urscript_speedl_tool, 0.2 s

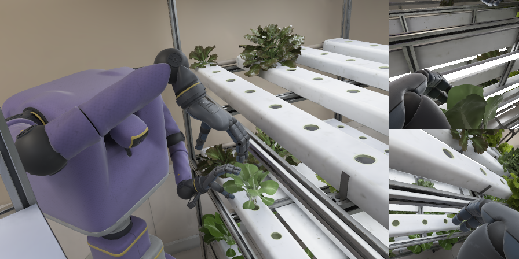R 19 314 588, -6 100 -1, 86 5 -51, 83, tips 17 -11 104, 26 92 107, 7 92 107. L 68 609 890, 93 19 -33, -18 98 5, 83, tips 18 17 101, 26 -91 107, 7 -91 107. Camera 1565, -5 41 91, 99 11 0

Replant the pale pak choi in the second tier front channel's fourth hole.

speedl(in_tool([0.000, 0.000, 0.000, 0.00, 0.00, 0.00]), a=5) # right
rq_move(0) # right
set_thumb([0.000, 0.000, 0.000]) # right
set_index([0.000, 0.000, 0.000]) # right
set_middle([0.000, 0.000, 0.000]) # right
speedl(in_tool([-0.022, 0.007, 0.027, 0.00, -0.03, -0.01]), a=5) # left
rq_move(17) # left
set_thumb([0.000, 0.000, 0.000]) # left
set_index([0.000, 0.000, 0.000]) # left
set_middle([0.000, 0.000, 0.000]) # left
